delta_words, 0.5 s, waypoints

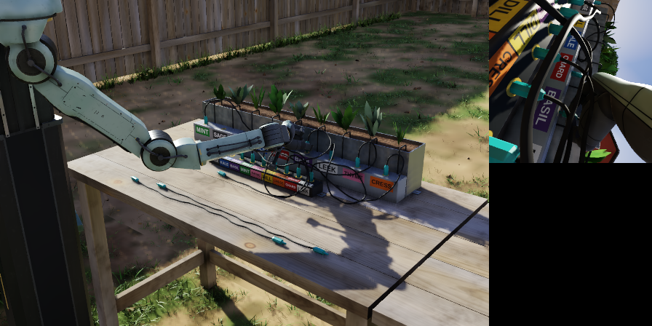R 200 660 1739, 83 42 37, -38 -7 92, 0, tips 20 41 129, 24 66 133, 8 54 76, -13 52 68. Base. Camera 760, -1 38 92, 100 3 0

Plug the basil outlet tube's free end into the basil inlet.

R left 2 down 5 near 1 tipleft 1 open 1t506525486i506475480m500501499r500501499 B500500500
